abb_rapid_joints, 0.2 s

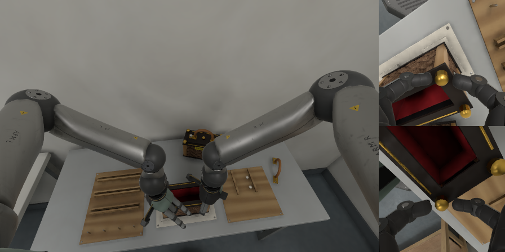R joints 93 7 -131 111 -51 -11 -149, 371 -44 126, 0 -1 -100, 93 -37 0, 25, tips 0 -22 129, 23 96 135, 0 21 130, -23 103 129. L joints 82 29 -120 122 -63 -24 68, 333 129 125, 0 0 -100, 37 93 0, 25, tips 0 23 129, 23 -102 129, 0 -20 130, -23 -102 129. Torso joints 931. Base. Camera 134 8 830, 66 6 -75, 9 -100 0
T_ROB_R: MoveAbsJ [92.7,7.1,-130.8,111.0,-51.0,-11.0,-149.1], vmax, fine, tool0;
T_ROB_R: g_MoveTo 24.9;
T_ROB_R: Set_thumb [0.0,-22.1,128.5];
T_ROB_R: Set_index [23.0,95.8,134.9];
T_ROB_R: Set_middle [0.0,20.5,130.3];
T_ROB_R: Set_ring [-23.0,102.6,128.9];
T_ROB_L: MoveAbsJ [81.5,28.8,-120.5,122.0,-63.4,-24.2,67.6], vmax, fine, tool0;
T_ROB_L: g_MoveTo 24.8;
T_ROB_L: Set_thumb [0.0,22.7,129.0];
T_ROB_L: Set_index [23.0,-102.2,128.9];
T_ROB_L: Set_middle [0.0,-19.8,130.1];
T_ROB_L: Set_ring [-23.0,-102.5,129.3];
Set_torso [930.7];
Set_base [0.0,0.0,0.0];

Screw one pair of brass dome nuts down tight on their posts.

T_ROB_R: g_MoveTo 23.2;
T_ROB_R: Set_thumb [0.0,-20.5,128.5];
T_ROB_R: Set_index [23.0,101.5,129.8];
T_ROB_R: Set_middle [0.0,19.1,130.3];
T_ROB_R: Set_ring [-23.0,102.5,128.9];
T_ROB_L: g_MoveTo 23.0;
T_ROB_L: Set_thumb [0.0,20.6,129.0];
T_ROB_L: Set_index [23.0,-102.3,128.8];
T_ROB_L: Set_middle [0.0,-18.5,130.7];
T_ROB_L: Set_ring [-23.0,-102.5,129.5];
